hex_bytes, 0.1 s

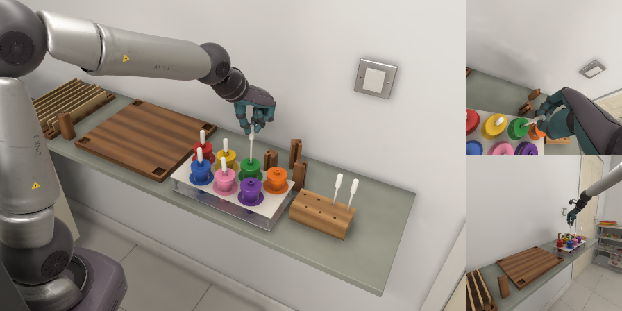R 39 553 785, 2 100 1, 78 -2 63, 5, tips 15 37 125, 24 58 126, 6 56 126, -10 40 63, -21 39 57. Base. Camera 762, 0 63 78, 100 1 0

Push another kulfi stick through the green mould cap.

7FE8078AE800800800FFF800800800800800800800800800800800800800800800800800800
